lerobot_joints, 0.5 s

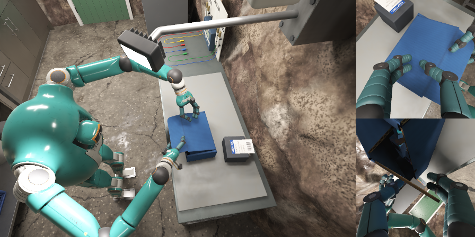R joints 54 53 -48 98 -84 31 9, 548 -47 119, 40 82 -41, -71 -2 -71, 48, tips 0 -34 146, 12 31 146, -12 31 146. L joints 84 40 -56 68 -90 67 -106, 634 52 172, 30 -48 -83, -85 -53 1, 15, tips 0 16 146, 12 -16 147, -12 -15 147. Torso joints 487. Base. Camera 532 -441 1005, 3 51 -86, 99 -11 -3
{"right_j1.pos": 53.7, "right_j2.pos": 52.8, "right_j3.pos": -48.2, "right_j4.pos": 98.1, "right_j5.pos": -83.7, "right_j6.pos": 31.1, "right_j7.pos": 8.6, "right_grip.pos": 38, "right_thumb_x.pos": 0.0, "right_thumb_y.pos": -33.7, "right_thumb_z.pos": 145.5, "right_index_x.pos": 11.5, "right_index_y.pos": 31.3, "right_index_z.pos": 146.3, "right_middle_x.pos": -11.5, "right_middle_y.pos": 30.9, "right_middle_z.pos": 146.3, "left_j1.pos": 83.9, "left_j2.pos": 40.4, "left_j3.pos": -55.7, "left_j4.pos": 68.1, "left_j5.pos": -90.1, "left_j6.pos": 67.4, "left_j7.pos": -106.3, "left_grip.pos": 12, "left_thumb_x.pos": 0.0, "left_thumb_y.pos": 16.3, "left_thumb_z.pos": 145.6, "left_index_x.pos": 11.5, "left_index_y.pos": -15.8, "left_index_z.pos": 146.7, "left_middle_x.pos": -11.5, "left_middle_y.pos": -15.0, "left_middle_z.pos": 146.6, "t1.pos": 487.1, "forward.pos": 0.0, "left.pos": 0.0, "turn_left.pos": 0.0}

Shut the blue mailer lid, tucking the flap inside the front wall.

{"right_j1.pos": 54.3, "right_j2.pos": 49.8, "right_j3.pos": -45.3, "right_j4.pos": 91.2, "right_j5.pos": -76.3, "right_j6.pos": 36.2, "right_j7.pos": -1.5, "right_grip.pos": 37, "right_thumb_x.pos": 0.0, "right_thumb_y.pos": -32.8, "right_thumb_z.pos": 145.6, "right_index_x.pos": 11.5, "right_index_y.pos": 30.8, "right_index_z.pos": 146.4, "right_middle_x.pos": -11.5, "right_middle_y.pos": 30.6, "right_middle_z.pos": 146.5, "left_j1.pos": 84.0, "left_j2.pos": 40.2, "left_j3.pos": -55.9, "left_j4.pos": 67.6, "left_j5.pos": -90.6, "left_j6.pos": 66.8, "left_j7.pos": -105.6, "left_grip.pos": 12, "left_thumb_x.pos": 0.0, "left_thumb_y.pos": 16.6, "left_thumb_z.pos": 145.7, "left_index_x.pos": 11.5, "left_index_y.pos": -16.2, "left_index_z.pos": 146.6, "left_middle_x.pos": -11.5, "left_middle_y.pos": -14.9, "left_middle_z.pos": 146.9, "t1.pos": 487.0, "forward.pos": 0.0, "left.pos": 0.0, "turn_left.pos": 0.0}
